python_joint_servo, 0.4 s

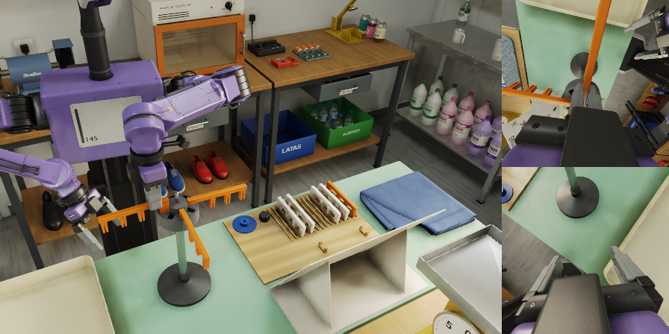R joints 125 46 45 140 50 41 -136, 391 -61 130, 35 44 -83, 78 -62 -1, 94. L joints 119 19 79 75 -23 -119 13, 532 60 333, 0 0 -100, -99 -13 0, 11. Torso joints 824. Base. Camera 1311 -13 1006, -74 29 -60, 34 94 3
right.servo_j([2.178, 0.805, 0.786, 2.446, 0.877, 0.712, -2.371])
right.gripper.move(0.094)
left.servo_j([2.082, 0.335, 1.376, 1.313, -0.399, -2.075, 0.222])
left.gripper.move(0.011)
torso.move(0.824)
base.move(0.000, 0.000, 0.000)

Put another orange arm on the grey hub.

right.servo_j([2.176, 0.803, 0.787, 2.444, 0.876, 0.711, -2.370])
left.servo_j([2.034, 0.354, 1.399, 1.351, -0.457, -2.050, 0.230])
left.gripper.move(0.000)
